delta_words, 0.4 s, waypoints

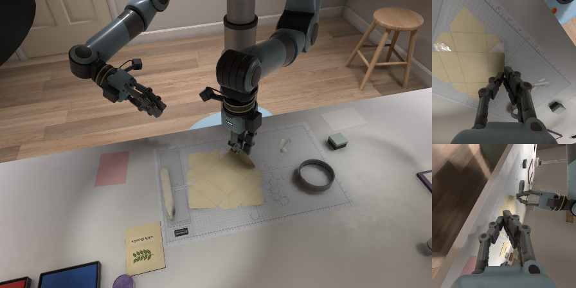R -167 503 594, 82 44 -37, 40 -90 -18, 0. L 41 540 486, 5 100 5, 67 -7 74, 0. Camera 580, -3 73 68, 100 4 0

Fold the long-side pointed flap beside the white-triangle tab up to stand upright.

R left 22 up 15 away 10 tipaway 0 open 1 L right 35 up 1 near 68 cw 1
